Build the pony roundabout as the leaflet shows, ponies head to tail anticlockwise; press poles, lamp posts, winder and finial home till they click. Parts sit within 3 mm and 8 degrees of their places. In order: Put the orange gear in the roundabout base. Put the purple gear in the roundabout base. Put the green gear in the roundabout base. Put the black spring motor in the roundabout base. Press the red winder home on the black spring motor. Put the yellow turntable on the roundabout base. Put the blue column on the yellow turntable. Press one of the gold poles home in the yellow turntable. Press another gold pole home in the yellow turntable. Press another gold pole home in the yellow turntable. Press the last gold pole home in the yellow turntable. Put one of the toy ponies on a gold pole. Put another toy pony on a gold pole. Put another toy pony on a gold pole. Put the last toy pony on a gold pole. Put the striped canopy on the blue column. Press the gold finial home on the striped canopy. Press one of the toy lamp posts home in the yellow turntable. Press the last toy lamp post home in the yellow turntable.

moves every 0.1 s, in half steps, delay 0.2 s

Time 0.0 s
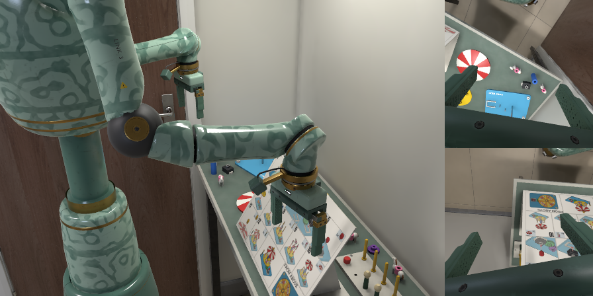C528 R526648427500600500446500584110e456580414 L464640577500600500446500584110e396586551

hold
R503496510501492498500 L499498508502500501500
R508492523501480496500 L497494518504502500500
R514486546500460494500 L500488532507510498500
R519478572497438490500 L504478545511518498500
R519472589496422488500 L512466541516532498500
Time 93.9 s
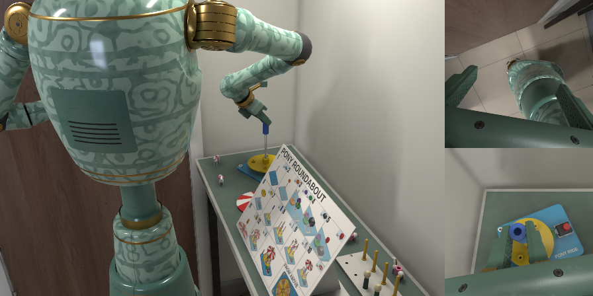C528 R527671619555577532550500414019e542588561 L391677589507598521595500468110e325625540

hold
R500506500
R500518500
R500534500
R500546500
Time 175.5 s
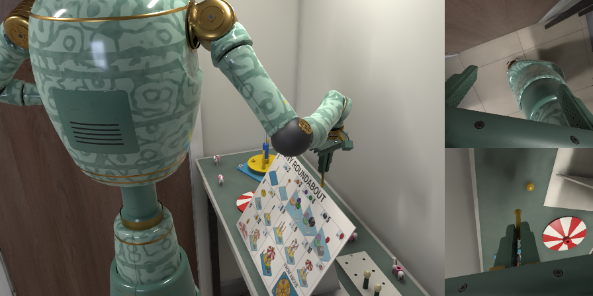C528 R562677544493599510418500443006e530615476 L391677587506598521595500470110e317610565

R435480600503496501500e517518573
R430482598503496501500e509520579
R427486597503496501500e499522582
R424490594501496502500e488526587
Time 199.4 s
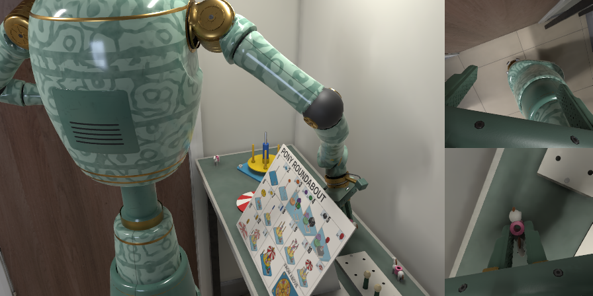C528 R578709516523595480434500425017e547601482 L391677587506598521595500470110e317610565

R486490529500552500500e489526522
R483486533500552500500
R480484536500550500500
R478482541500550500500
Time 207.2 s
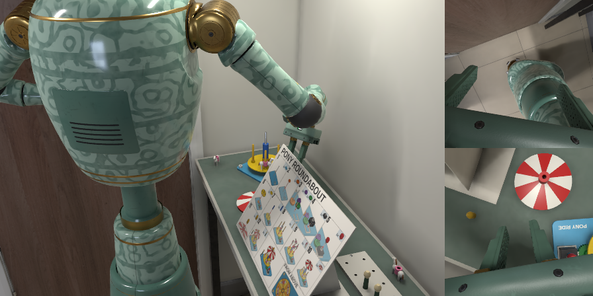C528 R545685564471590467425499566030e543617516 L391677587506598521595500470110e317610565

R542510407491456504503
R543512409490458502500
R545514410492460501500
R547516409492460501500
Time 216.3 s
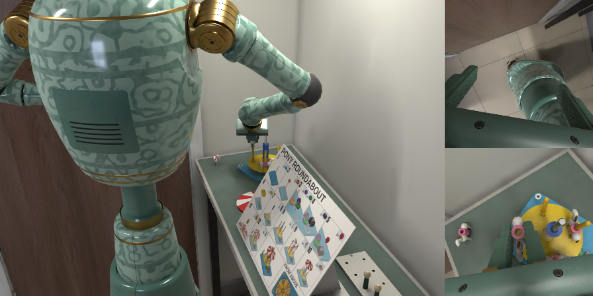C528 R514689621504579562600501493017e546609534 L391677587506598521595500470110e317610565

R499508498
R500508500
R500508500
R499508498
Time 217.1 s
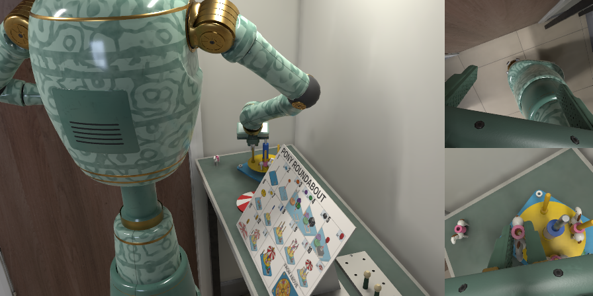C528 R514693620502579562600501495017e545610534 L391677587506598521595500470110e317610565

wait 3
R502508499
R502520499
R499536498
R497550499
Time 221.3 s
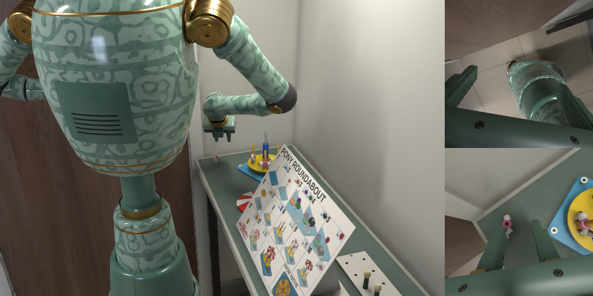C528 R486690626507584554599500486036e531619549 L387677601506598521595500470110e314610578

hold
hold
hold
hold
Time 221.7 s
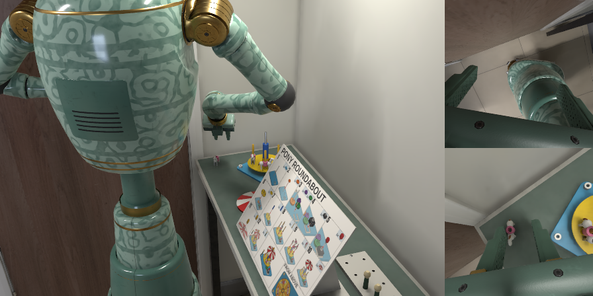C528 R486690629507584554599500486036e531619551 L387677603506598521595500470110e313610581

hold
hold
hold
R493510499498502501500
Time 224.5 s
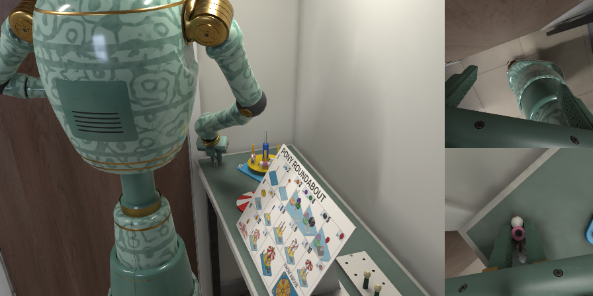C528 R479715634511588546597501476017e511627561 L387677603506598521595500470110e313610581

hold
R499492498
R502482499500502500500
R506464500500508500500
R514450498500516500500
R532452498502530499500
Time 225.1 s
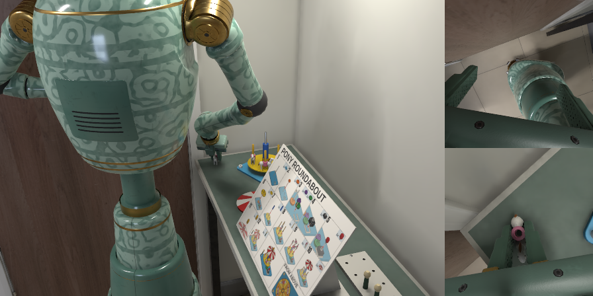C528 R479713634511588546597501476017e512627560 L387677603506598521595500470110e313610581

R544460497502544499500
R550466497502550499500
R552468496501550497500
R556464499501550497500
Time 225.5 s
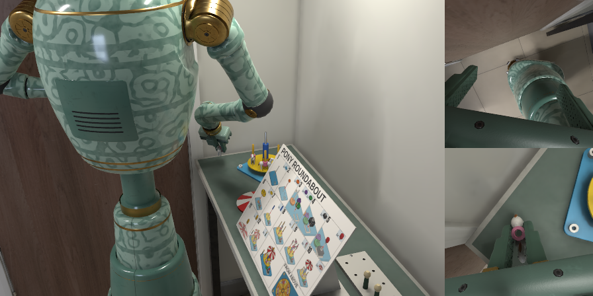C528 R485703633520588543589501455017e516626557 L387677603506598521595500470110e313610581

R560462499500550500500
R565456501500550500500
R571450504499550498500
R575450504499548498500
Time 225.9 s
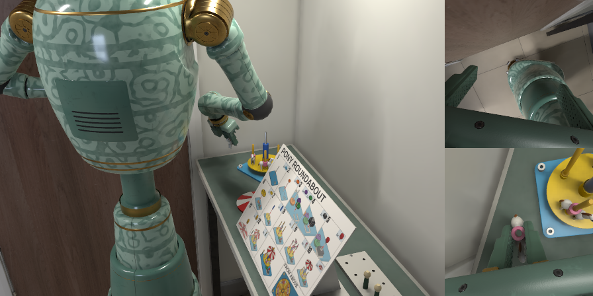C528 R498696633535588533566502425017e515627555 L387677603506598521595500470110e313610581

R575456504501546497500
R570468497499548498500
R562480492500550500500
R551494488500548500500
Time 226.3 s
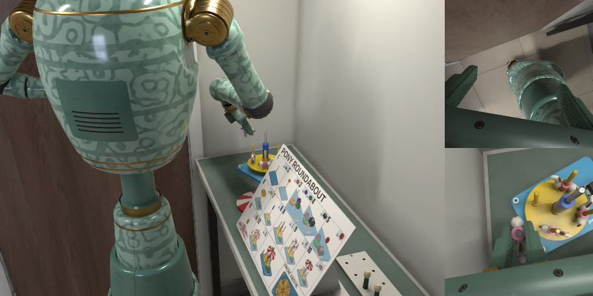C528 R514685633545588518534501406017e515627557 L387677603506598521595500470110e313610581

R543508484498544501500
R529522486499532503500
R516530491501518502500
R507524497502508499500
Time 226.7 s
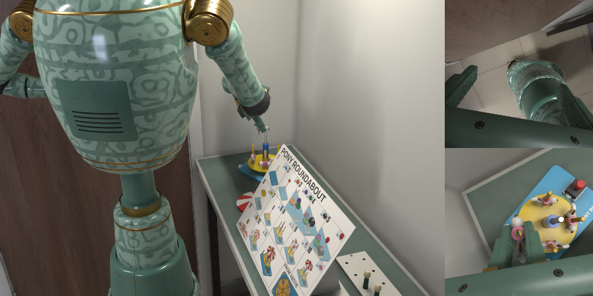C528 R526684631548588500498500400017e513626560 L387677603506598521595500470110e313610581

R500514500
R497506499
hold
hold
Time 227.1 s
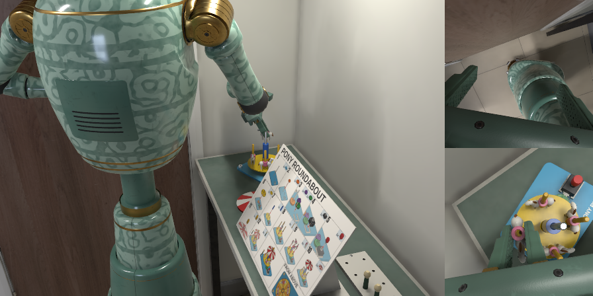C528 R528689630547588496489501401017e512626562 L387677603506598521595500470110e313610581

R502500499
hold
hold
R500502500
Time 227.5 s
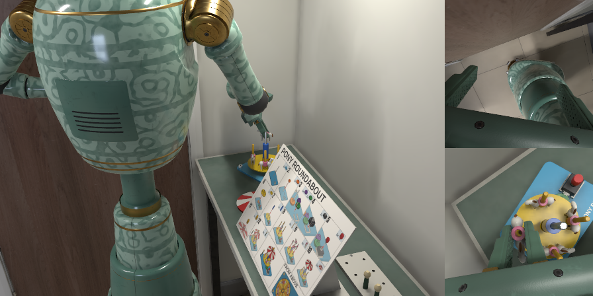C528 R528690630547588496490501401017e512626562 L387677603506598521595500470110e313610581

R500504500498498501500
R499506498
R499508498
R500510500
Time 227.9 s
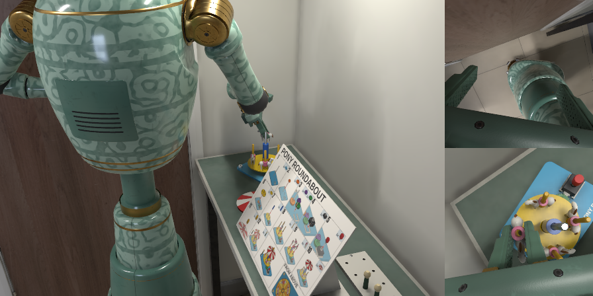C528 R528690630547588496491500400017e512626562 L387677603506598521595500470110e313610581

R500508500
R500506500
R500506500
R500504500
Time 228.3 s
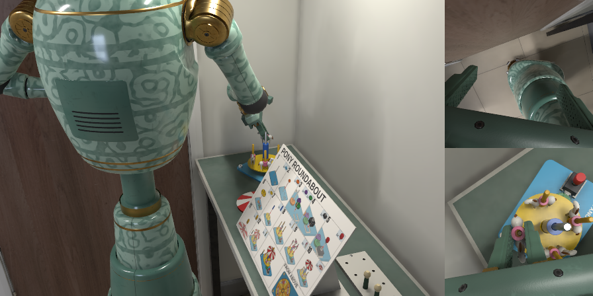C528 R528692630547588496491500400017e512625562 L387677603506598521595500470110e313610581

hold
hold
R499508498
R499520498
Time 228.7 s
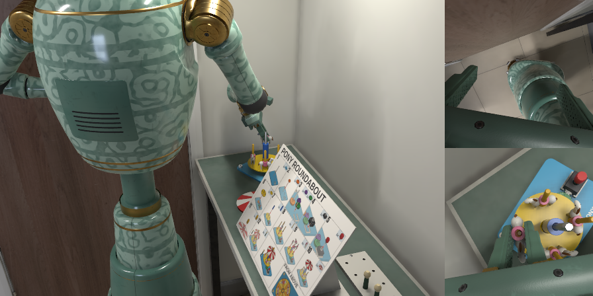C528 R528693630547588496491500400017e512625563 L387677603506598521595500470110e313610581

R500536500
R500548500
R500548500
R498540501
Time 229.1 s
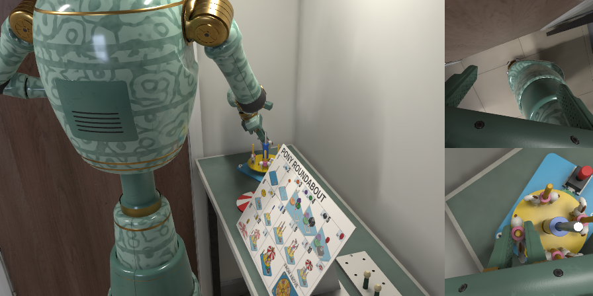C528 R528699630547588495490500400017e511625564 L387677603506598521595500470110e313610581

R499526498
R500512500501498502510
R500504500501498502507
R500500500500500500500
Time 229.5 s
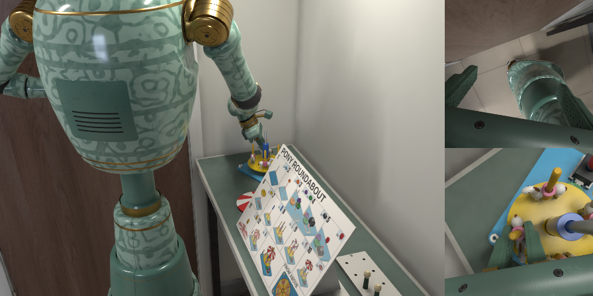C528 R528707630547588496491500400017e507624568 L387677603506598521595500470110e313610581

hold
hold
hold
hold
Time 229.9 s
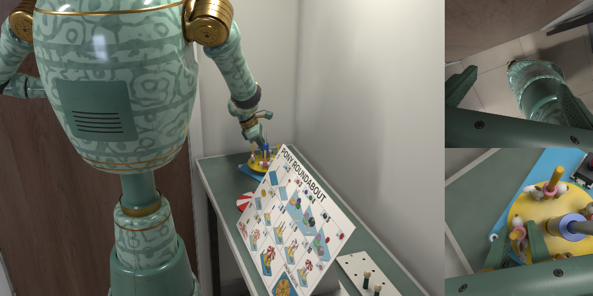C528 R528707630546589496491500400024e507624568 L387677603506598521595500470110e313610581

hold
R499500498
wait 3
R497494499
R496486500
R487468501
R478448500
R473438498
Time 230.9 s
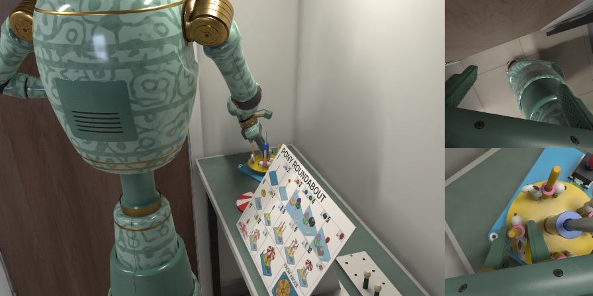C528 R528706630546588496491500400024e508624567 L387677603506598521595500470110e313610581

R471434492500500496503
R468440474500498494500
R463450452499496492506
R465468426498496490500
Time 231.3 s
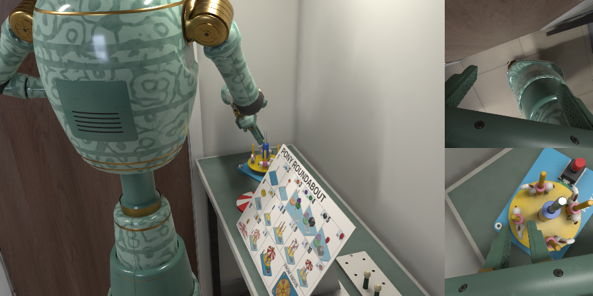C528 R522693629547588497491501400025e508627562 L387677603506598521595500470110e313610581

R468486405498498490504
R473504392498498490500e498522406
R480518387499498492504
R483526386499498492500
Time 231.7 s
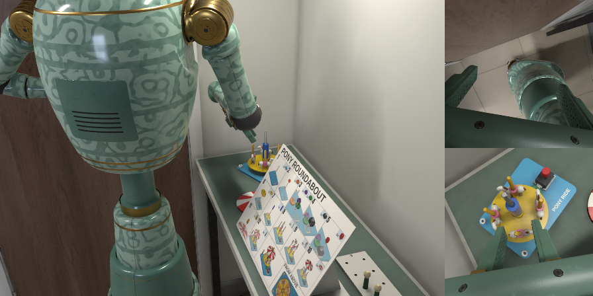C528 R514686614553585498494501400035e506634546 L387677603506598521595500470110e313610581

R487530384499498492504
R490532385499496492500
R492536386497496493500
R495540392499496492500
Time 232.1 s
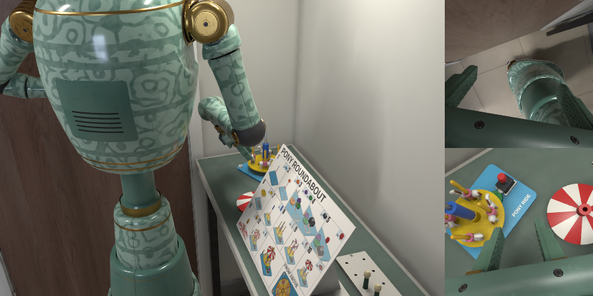C528 R510691590558582499496501400043e508635525 L387677603506598521595500470110e313610581

R495540403499496492500e522480448
R496530428500496494500
R500518457498498496500
R499508481
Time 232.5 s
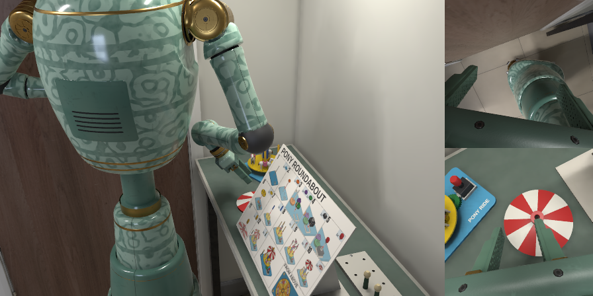C528 R509699566562578501500501400043e512631509 L387677603506598521595500470110e313610581

R500502496
hold
hold
hold
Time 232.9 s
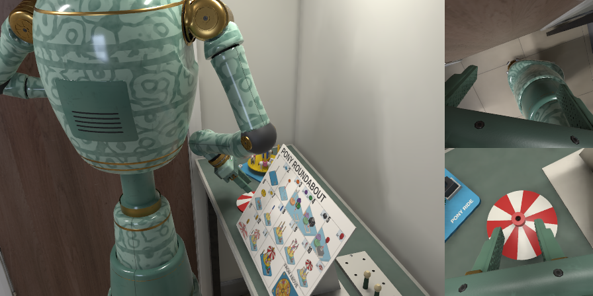C528 R508701560564577501501500400043e513630507 L387677603506598521595500470110e313610581

R504506500
R512514502500500500493
R522524502
R529532501500500500497
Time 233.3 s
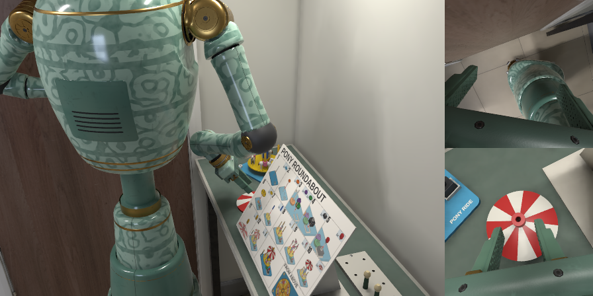C528 R509702560564577501501500400042e513630507 L387677603506598521595500470110e313610581

R526532500
R522526500
R515518500
R509508501
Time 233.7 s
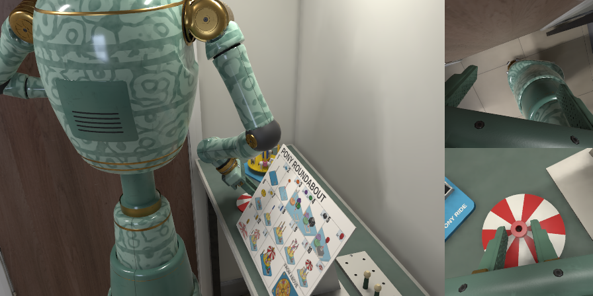C528 R515709561564577501501500400033e516629510 L387677603506598521595500470110e313610581

hold
hold
R497500499500500500479
hold
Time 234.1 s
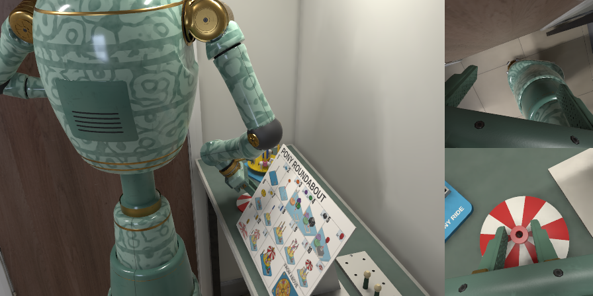C528 R516711561564577501501500400033e517629511 L387677603506598521595500470110e313610581

R500500500
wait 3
R500494500
R500484500
R502464506
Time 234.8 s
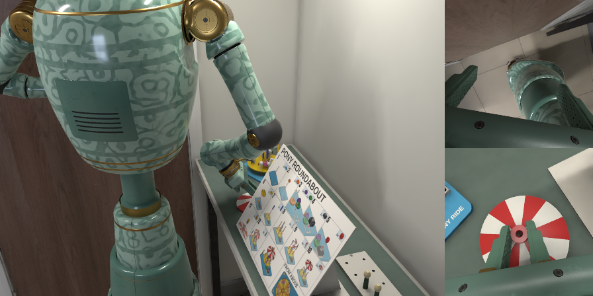C528 R516711561564577501501500400022e517629511 L387677603506598521595500470110e313610581

R509442516
R517430536501502497500
R526428558
R532426573499502498500
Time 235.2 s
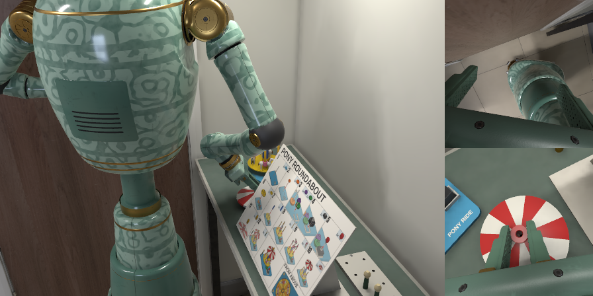C528 R517703562564577501501500400022e519628509 L387677603506598521595500470110e313610581

R534426579499502498500e503508540
R533424580
R532422578500502500500
R530422572
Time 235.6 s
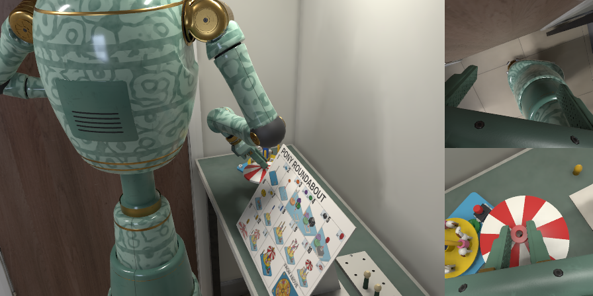C528 R524687577564576500499500400022e520629514 L387677603506598521595500470110e313610581

R524424570501500502500
R512440577
R500462589502502499500
R489482595501508497500
